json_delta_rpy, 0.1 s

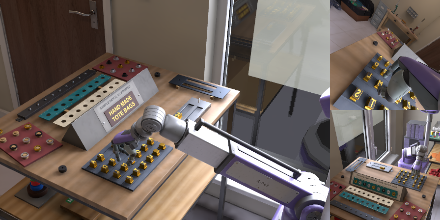R 619 276 51, 0 0 -100, 100 -1 0, 10, tips 15 27 122, 16 68 123, 7 36 87, -9 31 79, -18 32 70. Base. Camera -86 1203 1021, 42 -72 -55, -86 -51 1

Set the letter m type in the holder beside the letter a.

{"arm": {"position": {"x": -0.2, "y": 0.2, "z": -2.4}}}
